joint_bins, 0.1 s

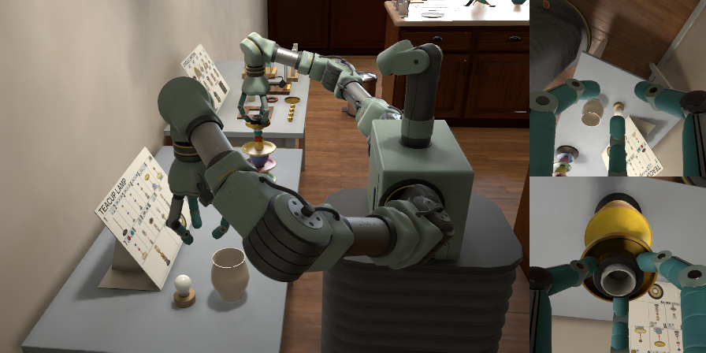R joints 117 71 -100 72 -139 137 61, 442 -584 1083, 0 0 -100, 37 93 0, 45, tips 0 -31 146, 30 13 146, -23 18 145. L joints 123 48 -90 98 -120 144 53, 438 273 1199, 0 0 -100, 57 82 0, 41, tips 0 28 146, 25 -15 146, -25 -15 146. Torso joints 354. Base. Camera 228 1015 1704, 11 -88 -47, -99 -11 -3

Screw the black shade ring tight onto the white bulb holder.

128 128 128 128 128 128 128 55 128 128 128 128 128 128 128 128 128 128 128 128 128 128 128 128 74 128 128 128 128 128 128 128 128 128 128 128 128 128
